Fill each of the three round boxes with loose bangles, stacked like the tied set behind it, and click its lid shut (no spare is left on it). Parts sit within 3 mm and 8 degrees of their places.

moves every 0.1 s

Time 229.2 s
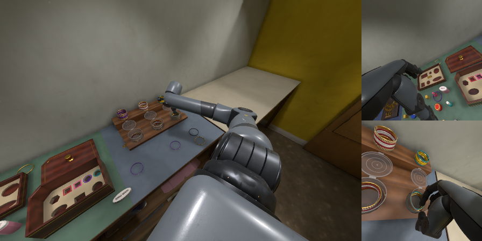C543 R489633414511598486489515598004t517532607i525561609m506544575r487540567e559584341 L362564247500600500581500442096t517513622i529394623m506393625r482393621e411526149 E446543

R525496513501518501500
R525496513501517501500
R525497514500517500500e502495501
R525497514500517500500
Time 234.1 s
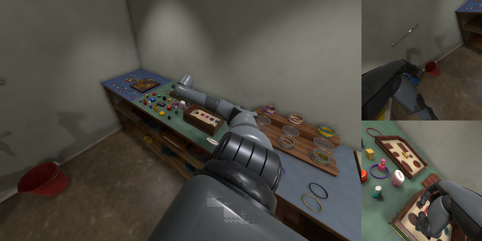C543 R514630429500599485549513586004t517532607i525561609m506544575r487540567e559583342 L362564247500600500581500442096t517513622i529394623m506393625r482393621e410526149 E446543

B505499505
B516499508
B530500515
B542500524
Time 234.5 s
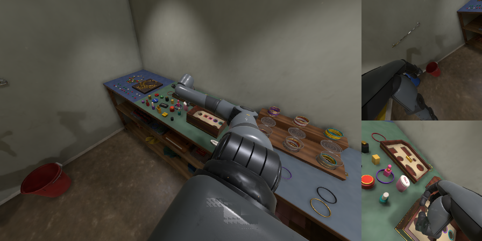C543 R514630429499599486549513586004t517532607i525561609m506544575r487540567e560583341 L362563247499600500581501442096t517513622i529394623m506393625r482393621e410526149 E446543

B551501531
R496501500 B558502532
B562502534
B563502531
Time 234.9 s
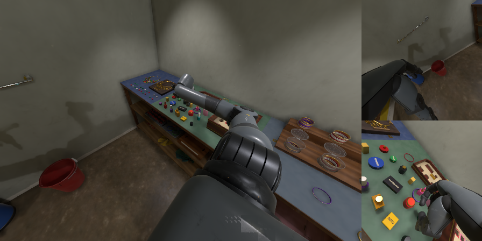C543 R514630428500599485549513586004t517532607i525561609m506544575r487540567e563583339 L362564247500600500581500442096t517513622i529394623m506393625r482393621e413526148 E446543

B559502529
B553502527
B544502523
B533502516
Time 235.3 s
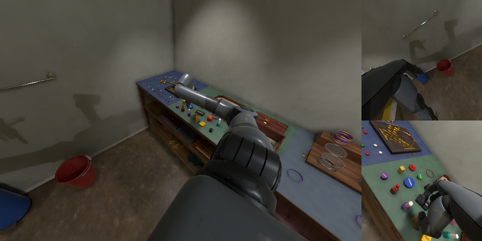C543 R515630428500599485549513586004t517532607i525561609m506544575r487540567e562583340 L362564247500600500581500442096t517513622i529394623m506393625r482393621e413526147 E446543

R504498498 B521502509
hold
R503499499
hold
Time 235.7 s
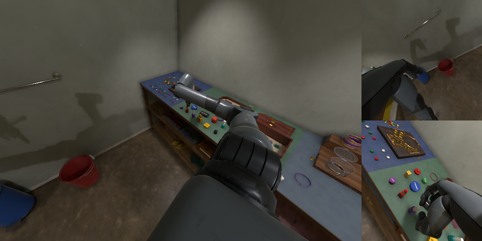C543 R515630429500599485549513586004t517532607i525561609m506544575r487540567e559583342 L362564247500600500581500442096t517513622i529394623m506393625r482393621e411526148 E446543

hold
hold
hold
hold
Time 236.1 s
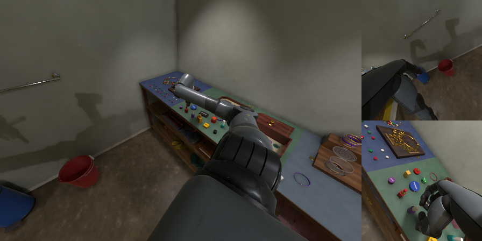C543 R515630428500599485549513586004t517532607i525561609m506544575r487540567e559583341 L362564247500600500581500442096t517513622i529394623m506393625r482393621e411526148 E446543

hold
hold
hold
R505501500500504500500 B500500500
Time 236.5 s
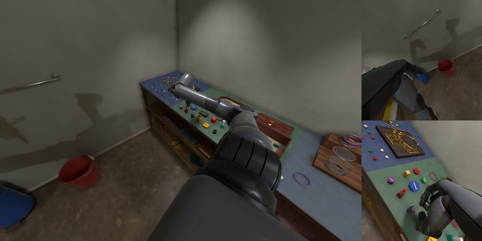C543 R515630429499599485550513586004t517532607i525561609m506544575r487540567e559583342 L362564247500600500581500442096t517513622i529394623m506393625r482393621e411526149 E446543

R511501499500508500500
R518501499501511500500
R523502499501515501500
R526503499501517501500
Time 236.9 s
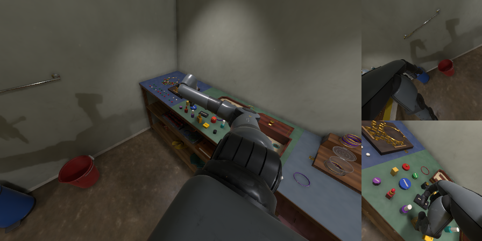C543 R523631428496599487565513575004t517532607i525561609m506544575r487540567e561583341 L362564247500600500581500442096t517513622i529394623m506393625r482393621e411526149 E446543

R527503499500518500500
R527502498500518500500
R527502498501519501500
R527503498501519501500
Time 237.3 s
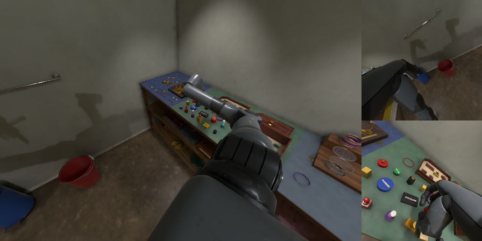C543 R535632428491599490583513554004t517532607i525561609m506544575r487540567e562585339 L362564247500600500581500442096t517513622i529394623m506393625r482393621e411526148 E446543

R527503499501518500500
R528503499501518500500
R527502499501519500500e502498500
R527502498500519500500
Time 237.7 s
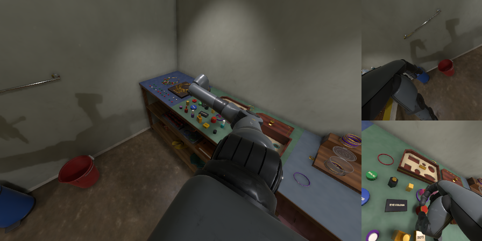C543 R547633428489599494595512529004t517532607i525561609m506544575r487540567e563585338 L362564247500600500581500442096t517513622i529394623m506393625r482393621e411526148 E446543

R527502498500518500500
R527503498501518501500
R527502499501518501500
R526502499501517500500
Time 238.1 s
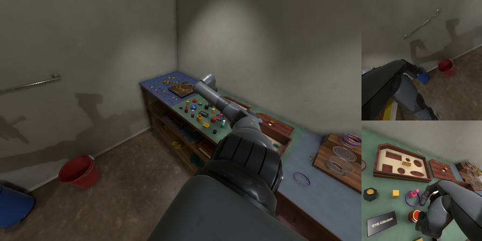C543 R558634427486599499599514502004t517532607i525561609m506544575r487540567e562585338 L362564247500600500581500442096t517513622i529394623m506393625r482393621e411526148 E446543

R523502498501516500500
R519502498500513500500
R513501499500509500500
R507500500500505500500
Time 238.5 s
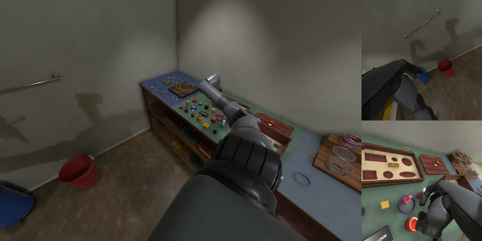C543 R566635427486599502598514485004t517532607i525561609m506544575r487540567e561585339 L362564247500600500581500442096t517513622i529394623m506393625r482393621e411526148 E446543

hold
hold
hold
B504500499
B515500496
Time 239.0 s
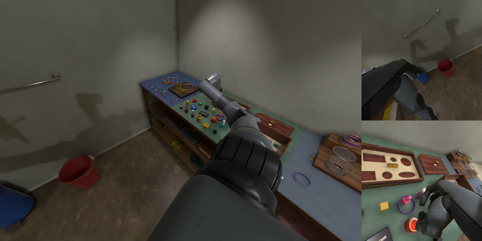C543 R566635427486599502598514484004t517532607i525561609m506544575r487540567e560585340 L362564247500600500581500442096t517513622i529394623m506393625r482393621e410526149 E446543

B531500490
B544499484
R495502503500500499500 B552499479
B554498480
